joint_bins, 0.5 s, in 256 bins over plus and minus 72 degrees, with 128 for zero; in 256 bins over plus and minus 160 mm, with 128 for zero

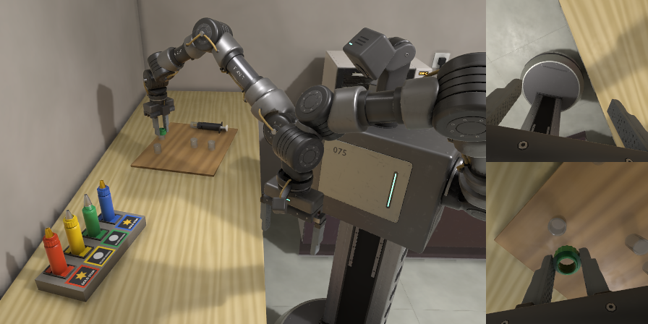R joints 13 129 -83 80 -27 47 -12, 63 -821 114, -1 0 -100, -100 7 1, 32. L joints 138 -5 -105 105 -57 41 -154, 384 -45 214, 0 0 -100, 0 -100 0, 110. Torso joints 621. Base. Camera 938 256 742, -69 -53 -49, -62 79 1

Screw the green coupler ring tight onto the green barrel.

106 141 154 149 139 124 94 52 128 128 128 128 128 128 128 255 128 128 128 128
